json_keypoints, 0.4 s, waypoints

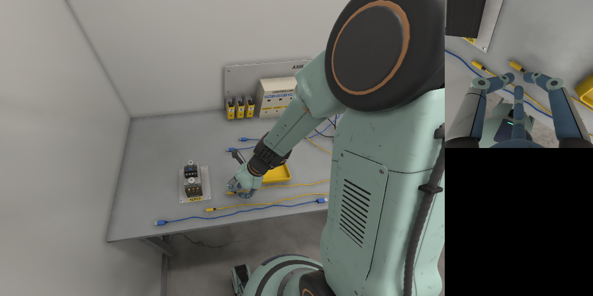R 312 103 899, 0 29 -96, -3 -96 -29, 19, tips 0 -17 147, 15 9 147, -15 8 147. Base. Head -8 54. Camera 43 200 1542, 58 -8 -81, -14 -99 0
{"arm": {"points": [311.6, 68.1, 1014.0, 312.5, 121.8, 905.0, 311.2, 84.6, 893.6], "thumb": [0.0, -17.5, 146.6], "index": [15.3, 8.8, 146.9], "middle": [-15.1, 8.4, 146.7]}, "base": [0.0, 0.0, 0.000], "head": [-0.140, 0.940]}

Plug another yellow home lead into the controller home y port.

{"arm": {"points": [322.0, 87.7, 989.6, 321.2, 141.3, 880.5, 321.6, 103.9, 869.2], "thumb": [0.0, -17.1, 146.8], "index": [15.6, 9.0, 147.0], "middle": [-15.5, 8.7, 146.9]}, "base": [0.1, 0.0, 0.000]}
